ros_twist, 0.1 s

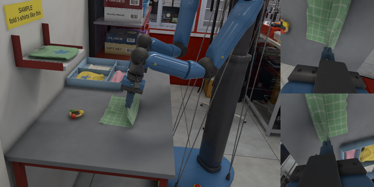R 446 -99 925, 15 -5 -99, 86 -50 15, 2. L 571 115 924, 13 -8 -99, -85 50 -16, 2. Base. Camera 963 995 1443, -41 -80 -43, -90 42 7

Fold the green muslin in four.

right_twist: {linear: {x: 0.072, y: -0.036, z: -0.030}, angular: {x: 0.05, y: 0.14, z: -0.04}}
right_gripper: {position: 0.000}
left_twist: {linear: {x: 0.073, y: -0.042, z: -0.028}, angular: {x: 0.08, y: 0.16, z: 0.00}}
left_gripper: {position: 0.000}
cmd_vel: {linear: {x: 0.000, y: 0.000}, angular: {z: 0.00}}
